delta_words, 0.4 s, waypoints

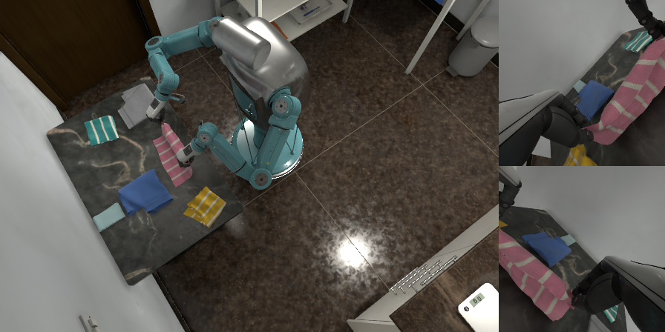R -446 1472 803, -4 100 -4, -77 -5 -63, 0, tips 14 37 125, 20 50 125, 4 44 125. L -309 1490 613, -4 100 -3, 88 5 46, 0, tips 15 -36 125, 21 -50 126, 4 -51 125. Base. Camera 2409, -3 93 37, 100 3 0

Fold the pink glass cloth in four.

R right 18 down 25 away 13 tipaway 0t502511497i499492498m500499499 L right 17 down 26 away 13 tipnear 1 tipleft 3t501486496i499507497m500503498 B500501500
